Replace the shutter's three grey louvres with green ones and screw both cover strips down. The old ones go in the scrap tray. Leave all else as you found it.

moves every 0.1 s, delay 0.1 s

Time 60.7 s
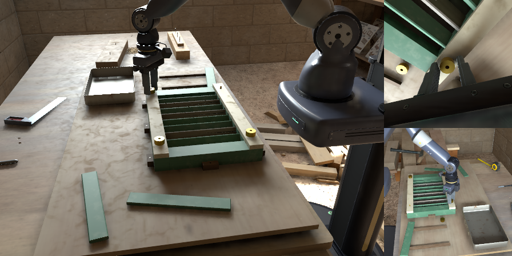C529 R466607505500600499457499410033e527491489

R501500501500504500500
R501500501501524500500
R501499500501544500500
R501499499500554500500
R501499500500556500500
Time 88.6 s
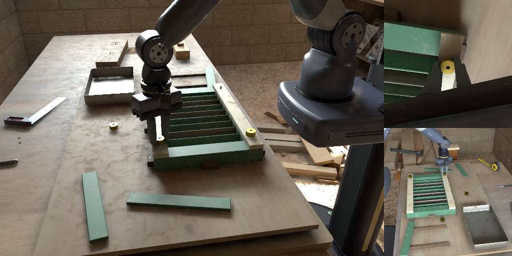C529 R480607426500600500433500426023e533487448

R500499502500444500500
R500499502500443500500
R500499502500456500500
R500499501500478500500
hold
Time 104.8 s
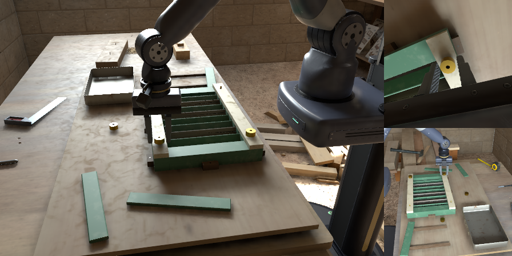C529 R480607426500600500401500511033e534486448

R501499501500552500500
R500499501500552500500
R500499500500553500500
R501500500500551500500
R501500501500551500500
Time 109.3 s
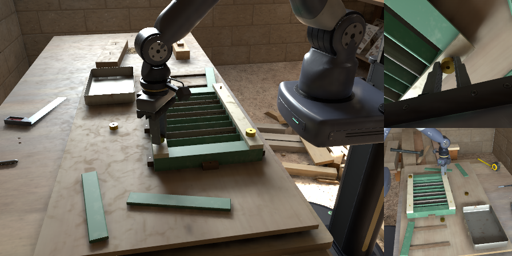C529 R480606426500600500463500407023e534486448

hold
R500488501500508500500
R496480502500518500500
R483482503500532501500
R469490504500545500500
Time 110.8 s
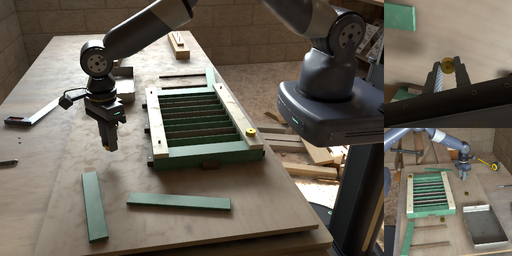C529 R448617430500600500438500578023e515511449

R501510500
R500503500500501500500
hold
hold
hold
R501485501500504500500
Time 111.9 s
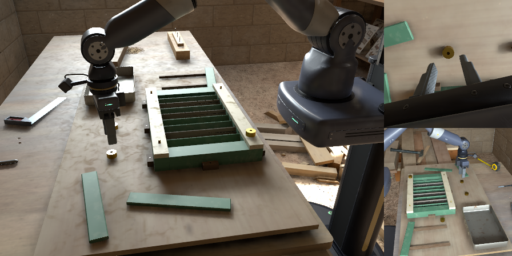C529 R451602430499600500476500597043e523498451

R552490504500538500500
R556496504500536500500
R555499504500534499500
R555499505500534499500
R556499505500535500500
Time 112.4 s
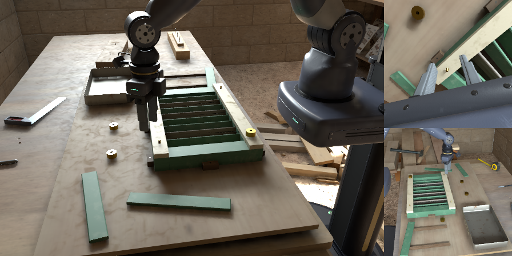C529 R479598432500600500543500590043e539480452

R556499505500535500500
R555499505500535499500
R555499504500535499500
R555499504500534499500
R555499505500534500500
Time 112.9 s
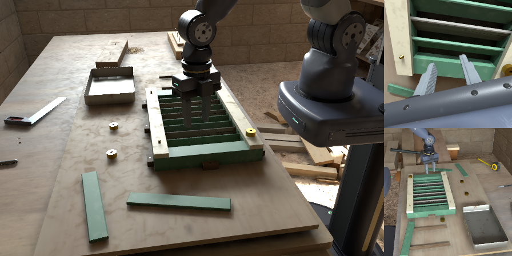C529 R509598434500600500589500545043e555470454

R554500505500535500500
R553500504500534499500
R545503503500530499500
R533505503500524500500
R517505502500515500500
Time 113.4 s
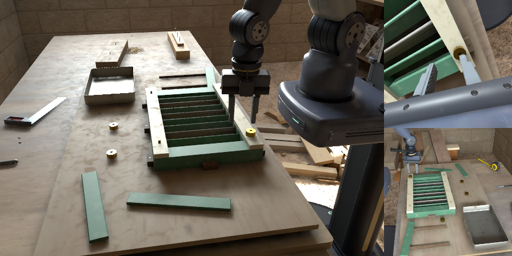C529 R535599436500600500599500488043e567464455

R506503501500507499500
hold
R500500501
hold
hold
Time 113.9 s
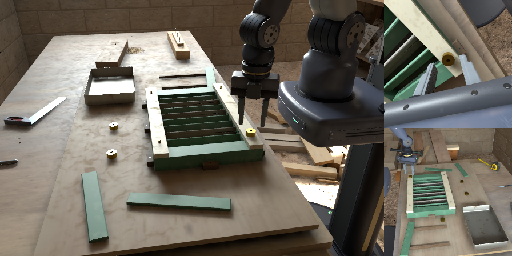C529 R538600437500600500598500478043e567464455

R500507500
R500515499
R500518500
R500515500
R500509501
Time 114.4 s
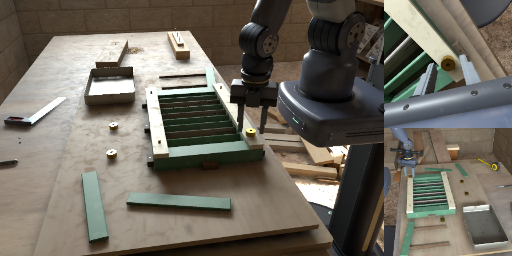C529 R538607436501600500598499478043e560468450

hold
hold
R501499500500500500460
R501500500500500500460
R500500501500500500460
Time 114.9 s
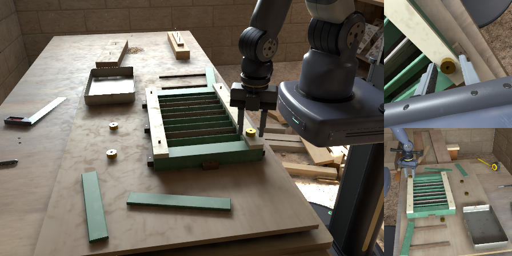C529 R538608436500600500598500478032e559469450

hold
hold
hold
R500499501500496500500
R500499501500477500500
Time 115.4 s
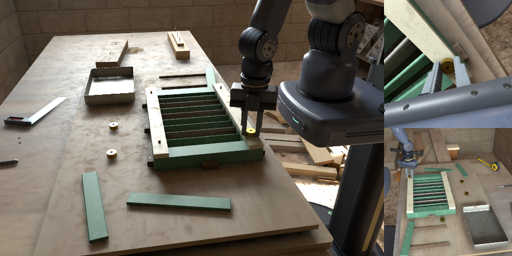C529 R538608436500600500598500480023e559469450

R500499501500457500500
R500499500499447500500
R501499500499446500500
R501499501499446500500
R501499501499445500500
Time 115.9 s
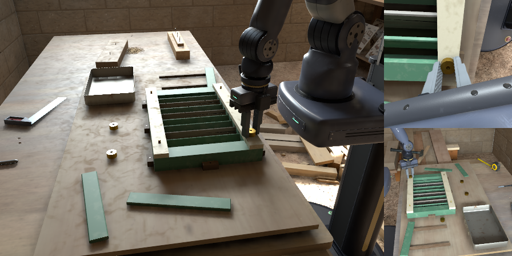C529 R538608436500600500575500566023e559469450

R501499501500447500500
R501499501500446499500
R501499501500446499500
R501499501500445499500
R501499501500446499500
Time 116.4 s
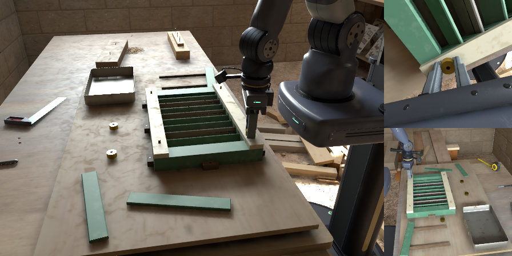C529 R538608436499600500485500599023e559469450

R501499501500445499500
R501499501500446499500
R501499502500446499500
R501499502500446499500
R501499502500446499500
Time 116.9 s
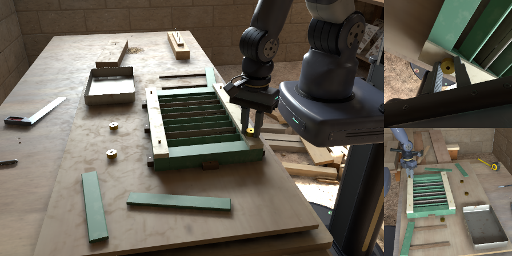C529 R538608436499600500407499538023e559469450

R501499502500446499500
R501499502500445499500
R500499502500445499500
R500499502500445499500
R500499502500446499500
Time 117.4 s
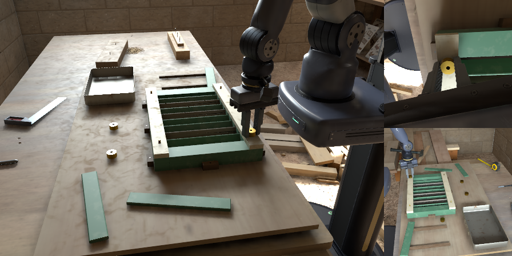C529 R538608436500600500419500441023e559469450

R500499502500446500500
R500499501500446500500
R500499501500445500500
R500499501500446500500
R500499501500449500500
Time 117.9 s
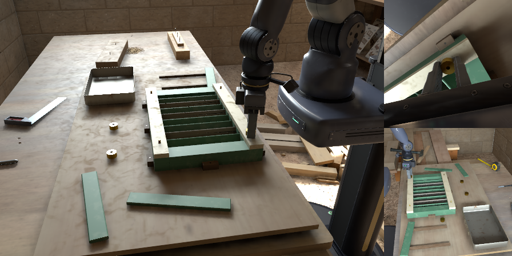C529 R538608436500600500507500400023e559468450

R500499501500469500500
R500499501500488500500
R500499501500498500500
hold
R500499501500500500510
hold
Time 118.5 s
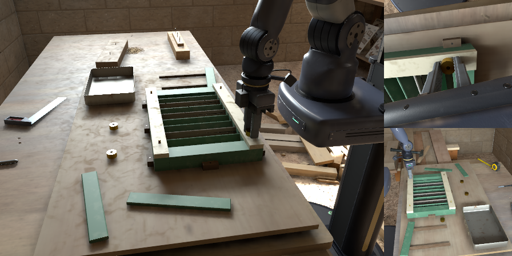C529 R538608436500600500535500406023e559468450

hold
hold
R500500500500504500500
R500500500500523500500
R500500501500544500500
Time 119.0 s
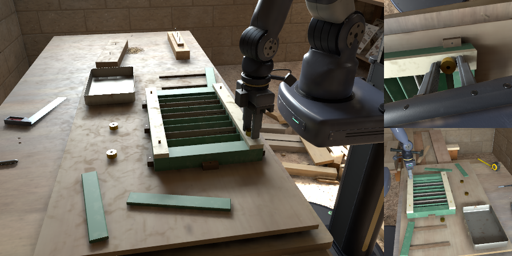C529 R538608436500600500529500404033e560468450

R500500501500554500500
R500500501500556500500
R500499501500555500500
R501499501500555500500
R501500500500557500500
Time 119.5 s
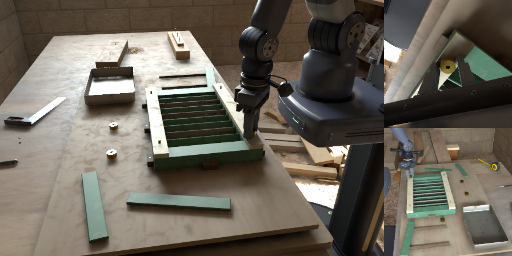C529 R538608436500600500435500424033e560468450

R500500500500557500500
R500500501501555500500
R500499501501556500500
R500499500500556500500
R500500501500557500500
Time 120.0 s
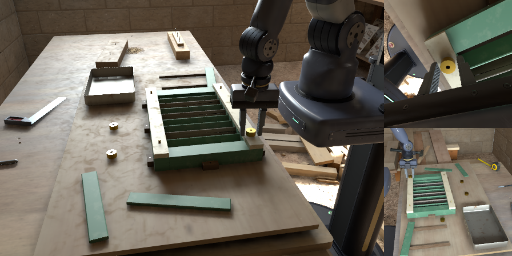C529 R538608436500600500402500518033e560468450

R501500501500556500500
R501500501500556500500
R500499500500557501500
R500500501500556500500
R500500501500556500500
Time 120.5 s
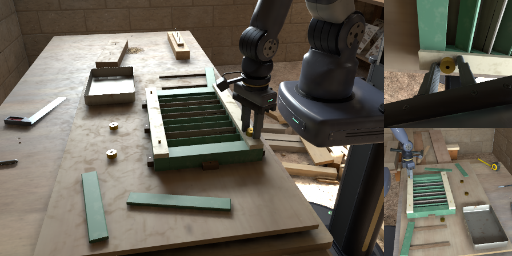C529 R538608436500600500457500590033e559468450

R500500501500556500500
R501499500500556500500
R501499500500557500500
R500500501501556500500
R500500501501555500500
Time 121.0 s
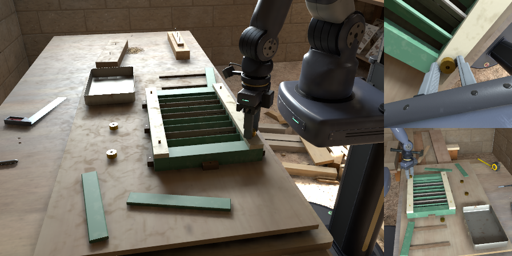C529 R538608436500600500566500575033e559469450

R500500500500555501500
R500499500500555501500
R500499501500556500500
R500500501500552500500
R501500501500532500500
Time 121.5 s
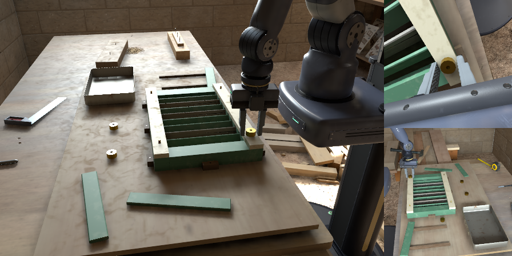C529 R538608436500600500598500482033e559469450

R501500500500512500500
hold
R500499501500499500467
R500499501
hold
